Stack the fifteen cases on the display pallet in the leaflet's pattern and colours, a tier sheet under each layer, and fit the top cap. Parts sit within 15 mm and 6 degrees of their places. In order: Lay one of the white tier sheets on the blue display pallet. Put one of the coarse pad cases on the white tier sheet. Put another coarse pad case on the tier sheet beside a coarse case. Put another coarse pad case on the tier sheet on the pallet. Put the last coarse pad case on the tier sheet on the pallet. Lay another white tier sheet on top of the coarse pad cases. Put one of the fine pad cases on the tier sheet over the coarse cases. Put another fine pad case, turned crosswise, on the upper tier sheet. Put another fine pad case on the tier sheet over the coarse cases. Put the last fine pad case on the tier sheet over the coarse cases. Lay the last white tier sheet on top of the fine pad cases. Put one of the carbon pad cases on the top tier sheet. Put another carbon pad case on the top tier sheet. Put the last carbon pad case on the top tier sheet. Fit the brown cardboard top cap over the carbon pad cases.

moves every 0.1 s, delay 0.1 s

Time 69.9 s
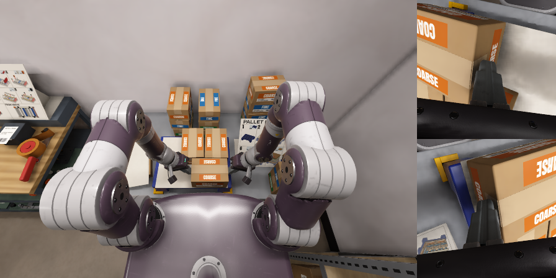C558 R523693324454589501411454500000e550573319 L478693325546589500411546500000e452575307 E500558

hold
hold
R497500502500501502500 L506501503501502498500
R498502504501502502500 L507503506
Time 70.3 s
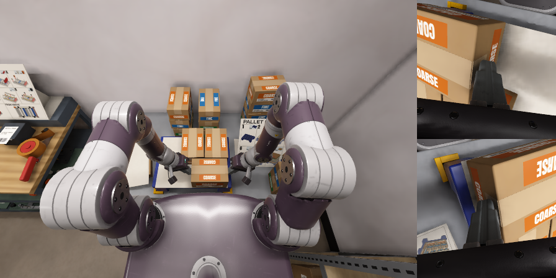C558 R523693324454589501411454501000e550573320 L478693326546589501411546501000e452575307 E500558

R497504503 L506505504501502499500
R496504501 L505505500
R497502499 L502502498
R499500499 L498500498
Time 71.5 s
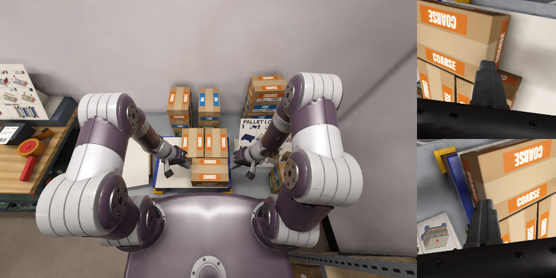C558 R526680329455589505411455503000e551561315 L476681332545589503411545506000e451565305 E500558

R499482536502506497500 L505482545508505504500
R500485540502507496500 L505486551510506505500
R500486542503507496500 L506486553511506504500
R499485542504507496500 L506485552511506504500
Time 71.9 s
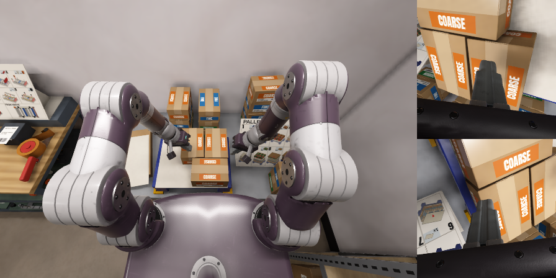C558 R525674345461591512409460510000e548556315 L479674352540591511409538520000e454563309 E500558

R499484541504507495500 L506485552512505504500
R499484542503508495500 L506485553513505503500
R499485543503508495500 L506484553513505503500
R499486543503508495500 L507484553512505503500
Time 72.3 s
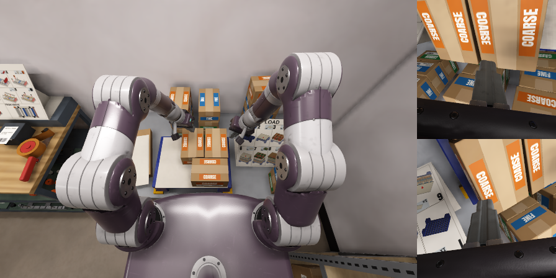C558 R525668364470593519408466519000e544554318 L481668375536590523410528533000e456565315 E500558

R499485544503508495500 L507485553512505502500
R498486544502508495500 L507486553513505502500
R498489544502508495500 L507488554514504501500
R498491545503509494500 L507491554514504501500
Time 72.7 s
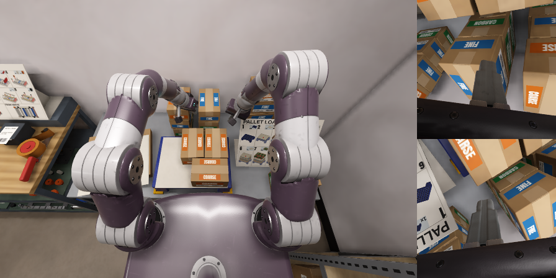C558 R525662383480595525408473529000e541557322 L484662398536586536412518544000e458571322 E500558

R498493545503509494500 L507494554513504500500
R498496545502509495500 L507495554513503500500
R498497542502508495500 L507496550513503500500
R499497536502507495500 L506497543512503499500
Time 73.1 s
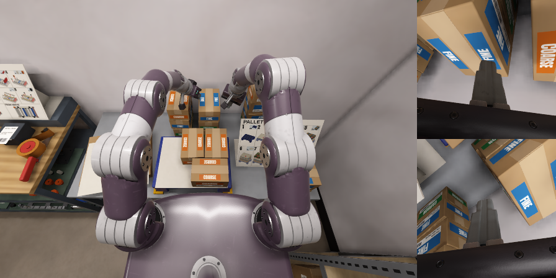C558 R524660403492595529410480540000e537567329 L487661421537579548415509551000e459583331 E500558

R499498526501506496500 L504497531509502499500
R499499516501504498500 L502497520506501499500
R500499507 L501497509
R500499501
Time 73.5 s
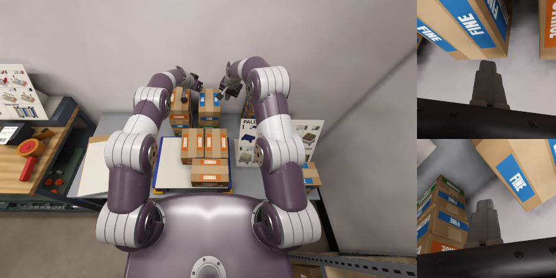C558 R524660411497595530412483545000e535574333 L489660431539575554416506554000e460592335 E500558

L500499499
hold
hold
hold
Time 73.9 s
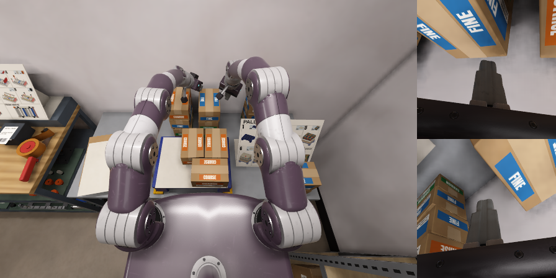C558 R523660412497595531412483545000e535574333 L489660432539574554416505554000e459592335 E500558

hold
L501499498
R501499499
L501499498
hold
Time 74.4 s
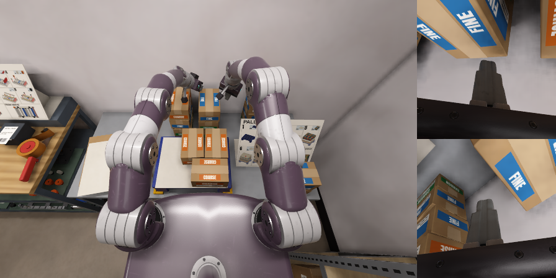C558 R524660412497595531412483545000e535574333 L489660431539574554416505554000e460592335 E500558

hold
hold
B501498503
B502492514
B504484528
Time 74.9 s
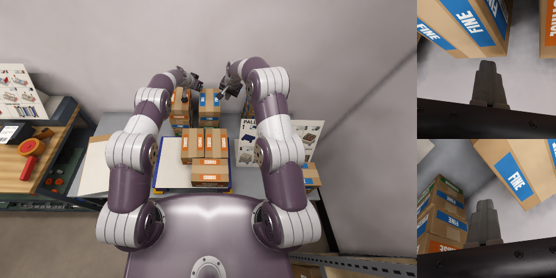C558 R524660412497595531412483545000e536574333 L489660432539574554416506554000e460592336 E500558

R502499499 B506475542
B508468554
B510463564
B512460570
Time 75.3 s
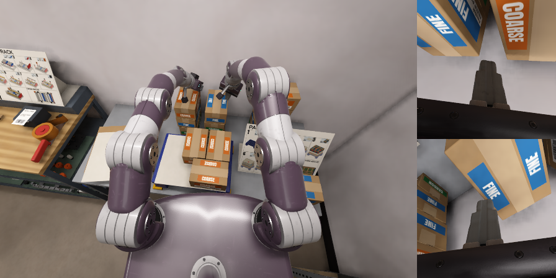C558 R524660412497595531412483545000e535574333 L489660432539574554416505554000e460592336 E500558

B512458572
B512459572
B511461568
B510465561
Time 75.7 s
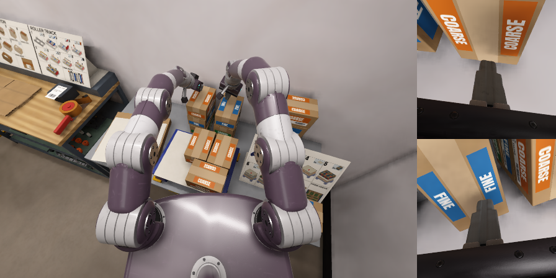C558 R523660412497595531412483545000e535574333 L489660432539574554416505554000e459592335 E500558

B508471551
B506478538
B503486523
B501495509
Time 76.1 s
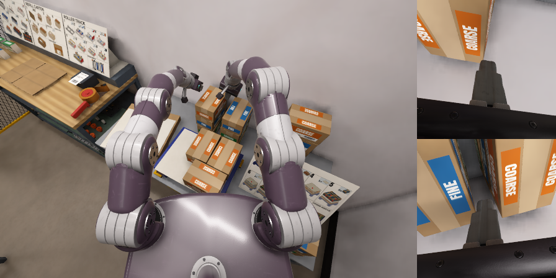C558 R523660412497595531412483545000e534574332 L489660431539574554416505554000e459592335 E500558

hold
hold
hold
hold
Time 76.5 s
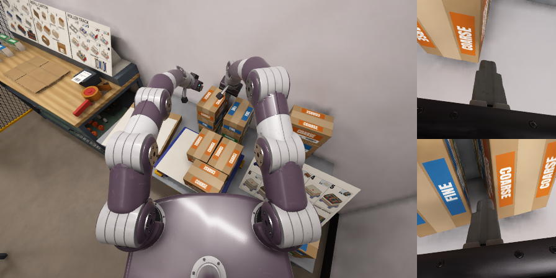C558 R524660412497595531412483545000e536574333 L489660432539574554416506554000e460592335 E500558

hold
hold
hold
R500500498 L499500498
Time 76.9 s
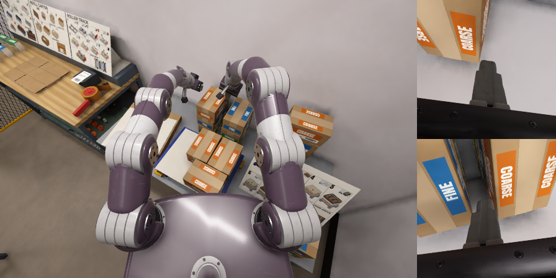C558 R524660412497595531412483545000e535574333 L489660431539574554416505554000e460592335 E500558

R499508498 L499508500
R499518498 L498517501
R499526499 L498525501
R499530499 L498528501
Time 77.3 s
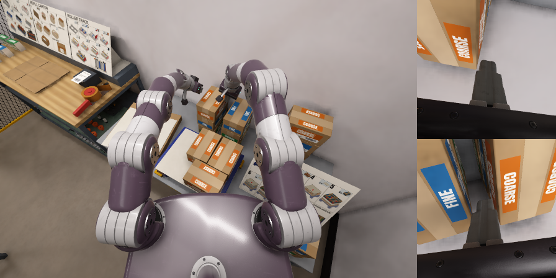C558 R523667412497595530412483545000e535578335 L488667432539574554416506554000e459598337 E500558

R499526498 L499526500
R499520498 L500519498
R496510501 L504509495
R491502503 L507502493
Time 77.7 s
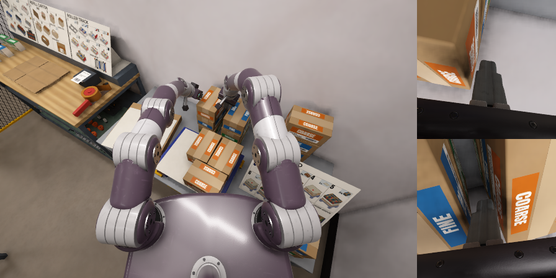C558 R522676412497595530412483545000e534583337 L489676432539574554416506554000e460604337 E500558

R490499504 L508499493
R491498504 L508498494
R494494502 L506494496
R495489502 L505490497
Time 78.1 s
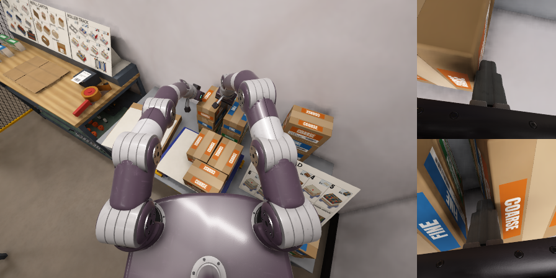C558 R520676413498595530412484545000e532586337 L491675431539574555416505553000e461602336 E500558

R496480501 L504484497
R496475500 L504479496
R496477500 L504481496
R496483501 L504486497
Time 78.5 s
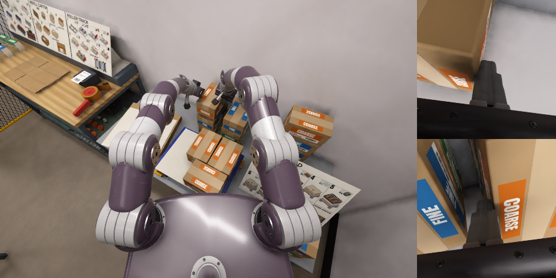C558 R520669414499595530412485545000e532581336 L491668431539574555416505553000e461596336 E500558

R496489501 L504493498
hold
L504500497
hold
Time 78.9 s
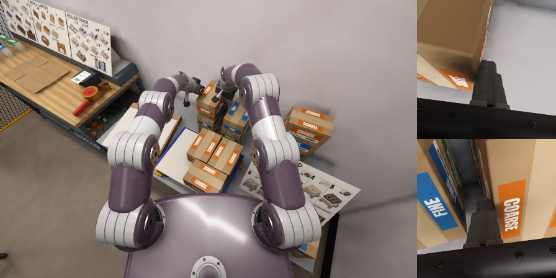C558 R520667413499595530412485545000e532580335 L491666431539574554416505553000e461595335 E500558

R495496499 L503499495
R490495494501499501500 L498499490
R483494487 L491498484
R473493477501500500500 L481498473499501498500
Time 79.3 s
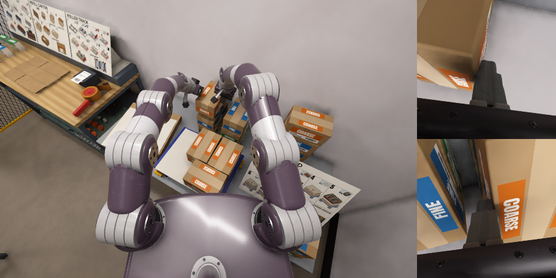C558 R517667410499596529412485545000e530578334 L488665428539574555416505553000e459592333 E500558

R464492468500500499500 L472497464498502498500
R459493463500500499500 L467498459498502498500
R457495460500500499500 L465500457498502498500
R456496459499500499500 L465501456498502498500
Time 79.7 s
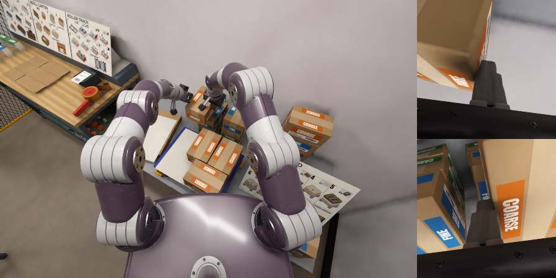C558 R502665396503596528412489546000e521570327 L474664413542573553417508555000e451584323 E500558

R457496460 L466501457497502498500
R460496464500500500500 L469501460497502498500
R464497468500500500500 L473502463
R467498471499499500500 L476503467498502499500
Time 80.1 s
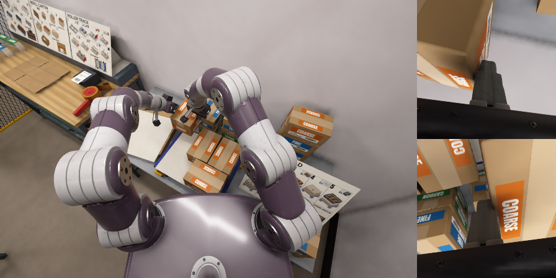C558 R487665380506596527412492547000e512566319 L458664397545573552418510556000e443579313 E500558

R470500474 L480505470498502498500
R475510479500500501500 L485514475497502498500
R480521485501500501500 L490525480
R487529493 L496533487
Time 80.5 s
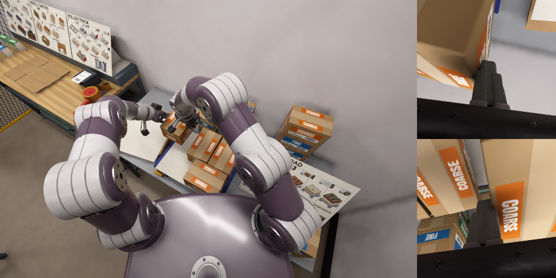C558 R478671370508597525412495548000e505568316 L449670388546573550419512558000e438581310 E500558

R493532498 L502536493
R496534501 L505538495
R497533502 L506536496
R497527501 L505530495
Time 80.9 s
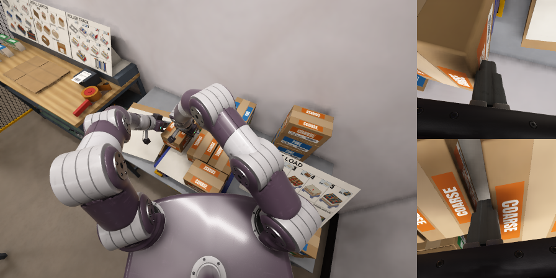C558 R477686369508597524412495547000e501579319 L448686387546573550419512558000e436593313 E500558

R496518501 L505522495
R496508502 L505511495
L505503496499501499500
hold
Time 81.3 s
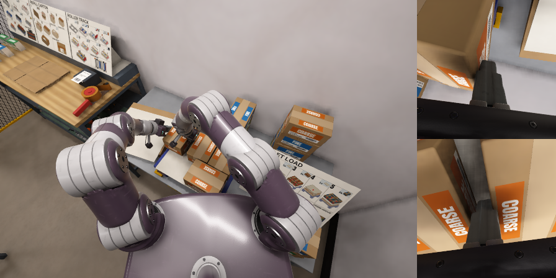C558 R477692369508597525412495547000e500583321 L448692386546573550419512558000e436597314 E500558

R496496502 L505500496
hold
R496497503 L505502497
R496499504501499502500 L505504498
R496501503 L505505498
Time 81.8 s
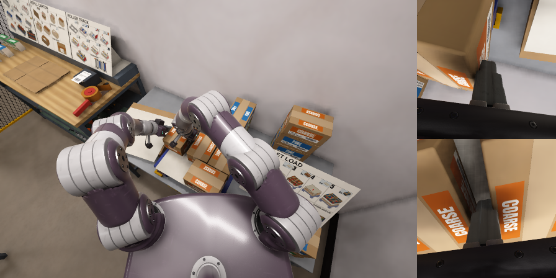C558 R477693369507597524412495547000e500584321 L448693387546573550419512558000e435598315 E500558

R496502502 L505506497499501500500
R498500501 L503504497
R501497500 L502501498
R503497498 L500499499
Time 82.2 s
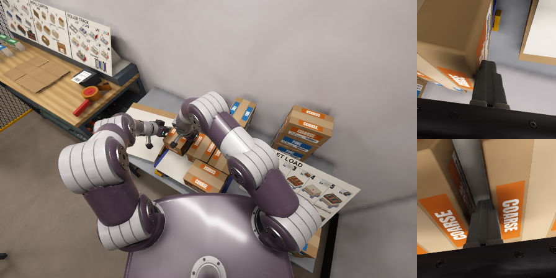C558 R477694369507597525412494547000e500584321 L448694387546574549419512558000e435599315 E500558

R504496497 L499499500
R504489498 L499500501
R502482499 L500502500
R501477499 L500503499
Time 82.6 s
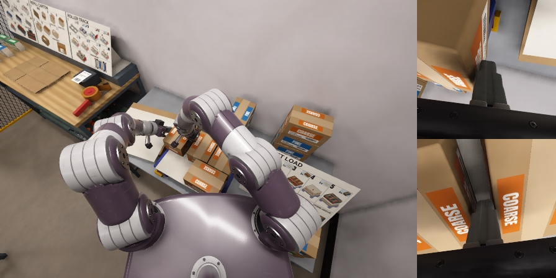C558 R478691369506597526412493546000e501582320 L447695387547574549420513558000e435600316 E500558

R502476498 L501503498
R506481497 L505502496
R510488495 L510500494
R512491493 L512499493
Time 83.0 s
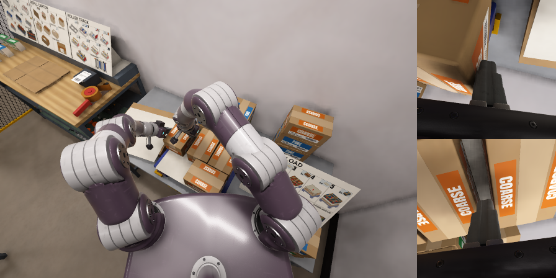C558 R480682368505596526412493546000e504573318 L449697386547574549420513558000e436601315 E500558

R512491492 L512498493500500500500
R511491493 L511499493
R510493494 L510499494
R506496496 L505498497
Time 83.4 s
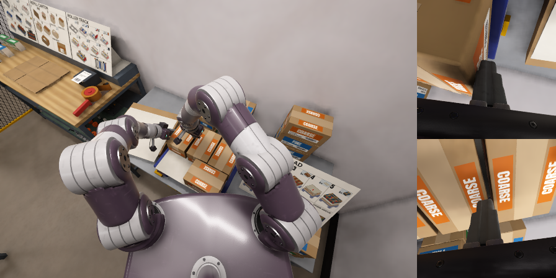C558 R484679365505596526412493546000e507569316 L453696384547574549420513558000e438600314 E500558

L499495500
R501499499 L498488501
R502499499 L500479500
R505498498e501500500 L503467500e502473497
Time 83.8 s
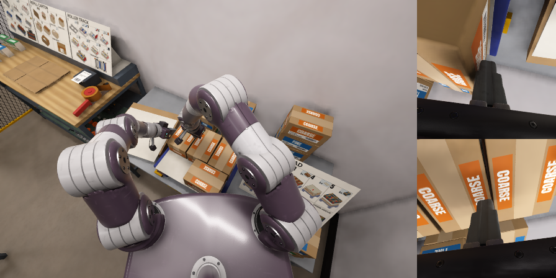C558 R485679365506597525412493546000e507568316 L453693384547574549420513558000e438598313 E500558

R511496497 L507460499
R524490497 L519462499499501499500
R536485497 L532468499499501498500
R546481497 L542474499499502498500
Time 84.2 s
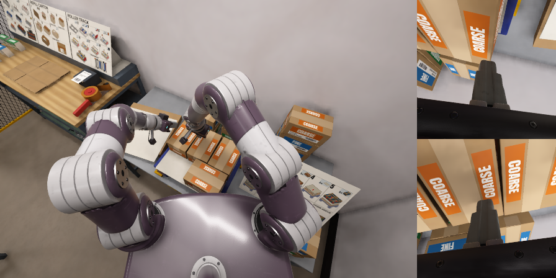C558 R494675364505597526412493546000e513563316 L461676384548573548420514558000e443583310 E500558

R552480497 L547478498499502498500
R554479497500499499500 L547479498499502498500
R554480496 L547478498499502498500
R553479496 L547478498499502497500
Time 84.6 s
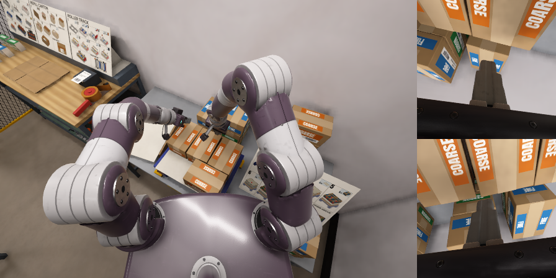C558 R516666363505597526411492545000e527553313 L480667384551573546422517560000e451577308 E500558

R554479496500500499500 L547479498
R554479496 L547479498499502498500
R554479496500500499500 L547479497499502497500
R554479497500499499500 L547479497499502497500
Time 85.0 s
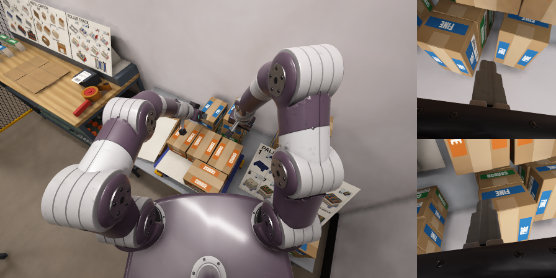C558 R539658362505596526411492545000e541545308 L501659383554572543424521561000e460572306 E500558

R554479497 L546478498499501497500
R554479497 L546479498499502497500
R554479497500500499500 L546479498
R554479496 L546479498500502498500
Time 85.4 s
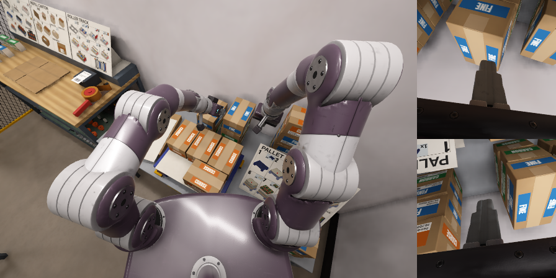C558 R562649361504597526410492544000e552541301 L521650383557571541426524562000e468568306 E500558

R554479496500499499500 L546480498500502497500
R554482496 L547482498499502497500
R555486497 L548485498499501497500
R556490497500500498500 L548489498499501497500
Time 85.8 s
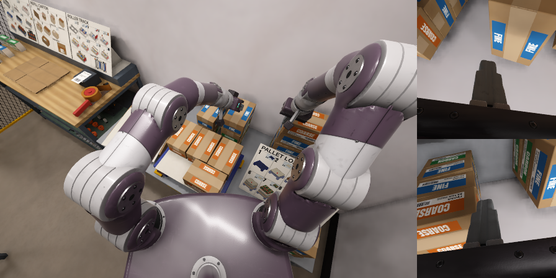C558 R585642360504596526410492543000e562540298 L542643382560570538428528563000e478566308 E500558

R557493496 L548492498500502497500
R557495496500499499500 L548494498500502497500
R556496496 L549495498500502497500
R556496496 L549496498499501497500
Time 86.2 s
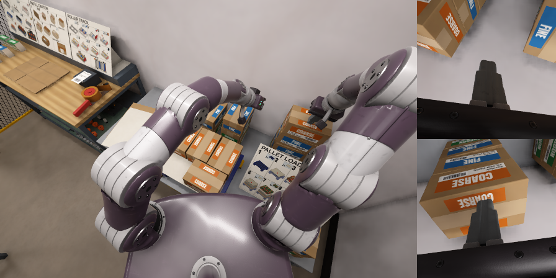C558 R609640358504596526409492541000e573544298 L563640381564568536430531565000e489570311 E500558

R555497496 L548496498499501497500
R552497496 L545497497500502497500
R546497496501499499500 L540497498500502497500
R534497497 L529497499
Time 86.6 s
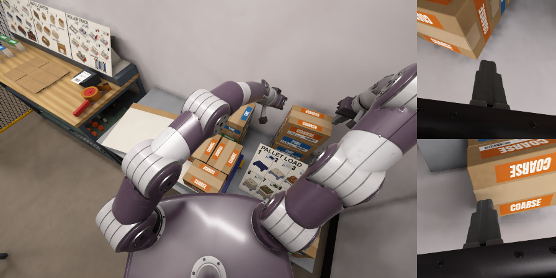C558 R631639357503596526409492541000e585551300 L583640381567567533433534566000e499578313 E500558

R522498498 L518497499
R510498499 L507498499
L501499499
R499498499500500499500 L498499499500500499500
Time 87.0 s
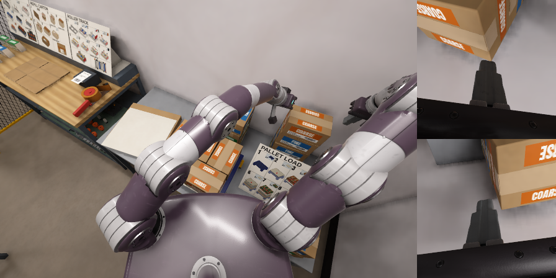C558 R638639357504596527409492541000e588554300 L588639381567566533433535566000e502581314 E500558

L498499499
hold
hold
hold
R498499499 L498499499
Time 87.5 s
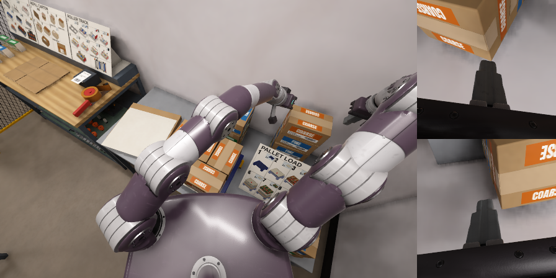C558 R638639357504596526409493541000e588554300 L588639381567566533433535566000e502581314 E500558

R497499500 L497499499
hold
hold
L499498499
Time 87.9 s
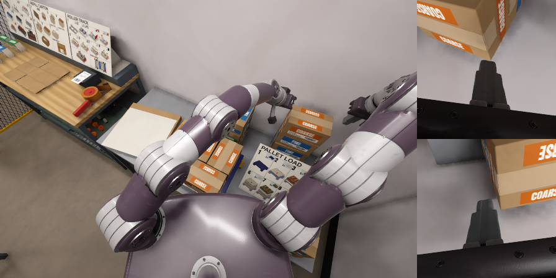C558 R637639357504596526409493541000e588554300 L588639381567566533433535566000e502581314 E500558

hold
R499503498 L498503499
R498511497 L498512499
R497520497 L498521500
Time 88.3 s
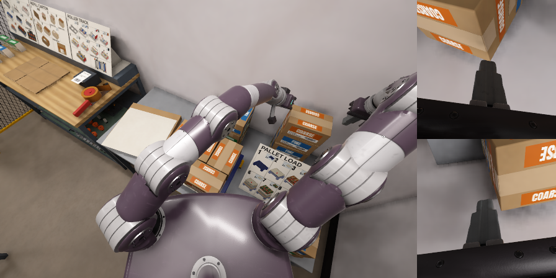C558 R637641357504596527409493541000e589554301 L588642381567566533433535566000e502582315 E500558

R497527498 L498527500
R498527498 L498527500
R499522498 L498522499
R496514499 L501514497
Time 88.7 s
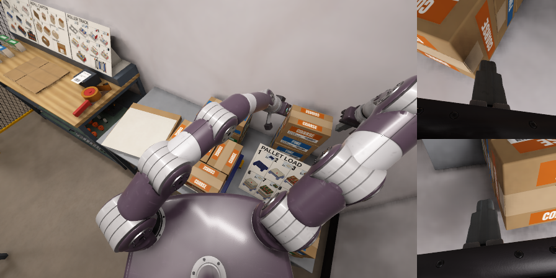C558 R637653356504596526409493540000e591558303 L588653381567566533433535566000e503589316 E500558

R492504501 L506505494
R490499503 L509500493
R490499503 L509498494
R492497502 L506497495
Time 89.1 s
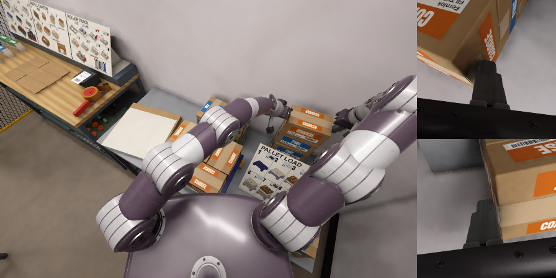C558 R634654358505596527409493541000e590558304 L591655380567566533433535566000e506592315 E500558

R495492501 L503492496
R495486501 L502485496
R495479500 L502478497
R496478500 L502476497
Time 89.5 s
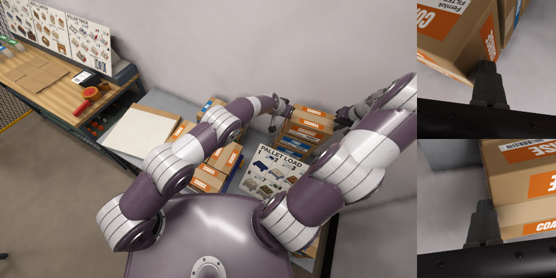C558 R633649358505596526409494541000e588555303 L592650380567566534433534565000e505588314 E500558

R496482500500500501500 L501481496
R496488500 L502488497
L502494497
hold
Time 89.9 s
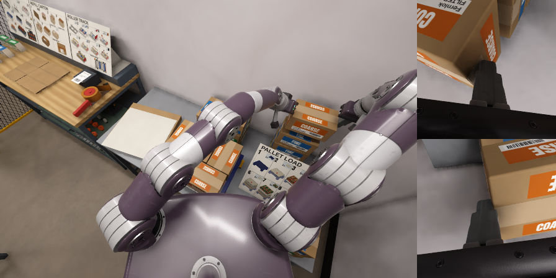C558 R633644358506596526409494541000e587554302 L592645380567566534433534565000e505586314 E500558

hold
hold
R488498499 L493497495
R477498497 L482497494
R463498495 L469497492
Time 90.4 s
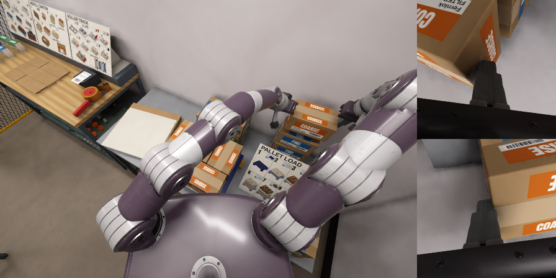C558 R631645357506596526409494541000e584552301 L589645379567566534433534565000e502582313 E500558

R453498493501500502500 L459498490500500500500
R445499491 L451498489501500501500
R441499491501500503500 L448499488
R440499491 L447500488500501501500
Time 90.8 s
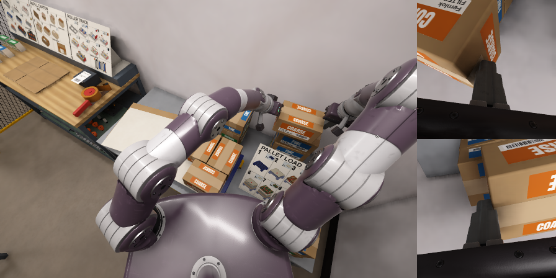C558 R612645354506596527409494542000e573544297 L571645376566566535432533565000e490573308 E500558

R440500491500500503500 L448501488
R441500491 L448500488500501501500
R440499491500500503500 L448500489
R440499491 L448500488500500501500
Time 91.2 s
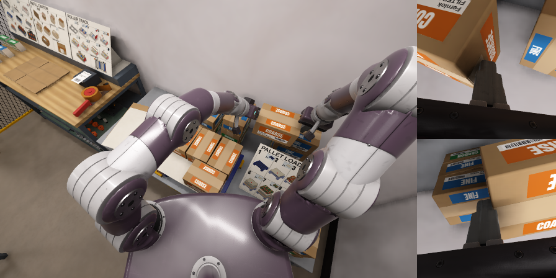C558 R592645351505596527410493542000e564540294 L550645373565567536431532565000e479570303 E500558

R439499490501499504500 L448500488
R439499491e487496492 L449500488e474490487
R440499491500500503500 L449501488500501501500
R440501492500500503500e488496495 L449502489e479490491
